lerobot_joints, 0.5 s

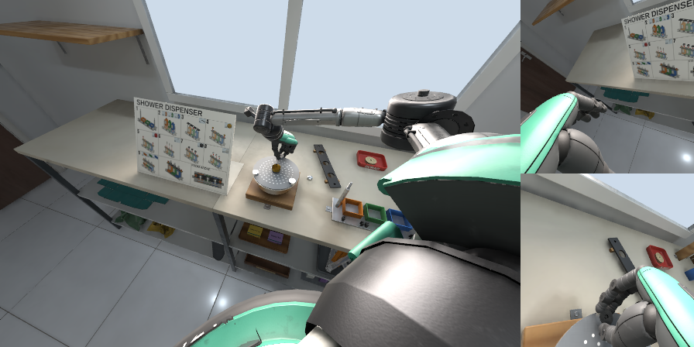R joints 81 61 -95 97 51 -96 124, 484 -392 109, 2 0 -100, 10 -100 0, 11, tips 8 33 124, 24 55 124, 7 63 126, -10 43 56, -22 42 51. L joints 91 66 -54 132 80 -100 60, 382 197 391, 0 0 -100, -100 0 0, 96, tips 15 12 123, 21 -106 124, 4 -106 125, -13 -107 122, -28 -104 102. Torso joints 355. Base. Head -32 45. Camera 84 -42 553, 58 -37 -73, -53 -85 2
{"right_j1.pos": 80.7, "right_j2.pos": 60.7, "right_j3.pos": -94.5, "right_j4.pos": 97.0, "right_j5.pos": 51.4, "right_j6.pos": -96.3, "right_j7.pos": 124.1, "right_grip.pos": 11, "right_thumb_x.pos": 7.9, "right_thumb_y.pos": 33.4, "right_thumb_z.pos": 123.5, "right_index_x.pos": 24.0, "right_index_y.pos": 55.0, "right_index_z.pos": 123.7, "right_middle_x.pos": 6.5, "right_middle_y.pos": 62.9, "right_middle_z.pos": 125.8, "right_ring_x.pos": -10.1, "right_ring_y.pos": 43.0, "right_ring_z.pos": 55.9, "right_little_x.pos": -22.1, "right_little_y.pos": 42.2, "right_little_z.pos": 50.5, "left_j1.pos": 90.9, "left_j2.pos": 66.3, "left_j3.pos": -54.0, "left_j4.pos": 132.3, "left_j5.pos": 79.6, "left_j6.pos": -99.9, "left_j7.pos": 60.5, "left_grip.pos": 100, "left_thumb_x.pos": 15.1, "left_thumb_y.pos": 12.0, "left_thumb_z.pos": 123.1, "left_index_x.pos": 21.1, "left_index_y.pos": -105.7, "left_index_z.pos": 124.2, "left_middle_x.pos": 4.0, "left_middle_y.pos": -106.2, "left_middle_z.pos": 125.3, "left_ring_x.pos": -12.5, "left_ring_y.pos": -106.9, "left_ring_z.pos": 121.6, "left_little_x.pos": -28.1, "left_little_y.pos": -104.4, "left_little_z.pos": 102.2, "t1.pos": 355.0, "forward.pos": 0.0, "left.pos": 0.0, "turn_left.pos": 0.0, "pan.pos": -31.9, "tilt.pos": 45.0}

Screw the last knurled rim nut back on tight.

{"right_j1.pos": 80.0, "right_j2.pos": 58.7, "right_j3.pos": -93.4, "right_j4.pos": 93.8, "right_j5.pos": 53.6, "right_j6.pos": -100.2, "right_j7.pos": 128.6, "right_grip.pos": 0, "right_thumb_x.pos": 20.5, "right_thumb_y.pos": 52.0, "right_thumb_z.pos": 117.4, "right_index_x.pos": 21.8, "right_index_y.pos": 50.3, "right_index_z.pos": 122.5, "right_middle_x.pos": 5.8, "right_middle_y.pos": 50.8, "right_middle_z.pos": 120.7, "right_ring_x.pos": -10.2, "right_ring_y.pos": 43.2, "right_ring_z.pos": 55.8, "right_little_x.pos": -21.7, "right_little_y.pos": 42.2, "right_little_z.pos": 50.4, "left_j1.pos": 91.0, "left_j2.pos": 66.2, "left_j3.pos": -53.9, "left_j4.pos": 132.5, "left_j5.pos": 79.7, "left_j6.pos": -100.1, "left_j7.pos": 60.7, "left_grip.pos": 100, "left_thumb_x.pos": 15.1, "left_thumb_y.pos": 12.0, "left_thumb_z.pos": 123.1, "left_index_x.pos": 21.1, "left_index_y.pos": -105.7, "left_index_z.pos": 124.2, "left_middle_x.pos": 4.0, "left_middle_y.pos": -106.2, "left_middle_z.pos": 125.3, "left_ring_x.pos": -12.5, "left_ring_y.pos": -106.9, "left_ring_z.pos": 121.6, "left_little_x.pos": -28.1, "left_little_y.pos": -104.4, "left_little_z.pos": 102.2, "t1.pos": 355.1, "forward.pos": 0.0, "left.pos": -0.1, "turn_left.pos": 0.0, "pan.pos": -31.9, "tilt.pos": 44.9}
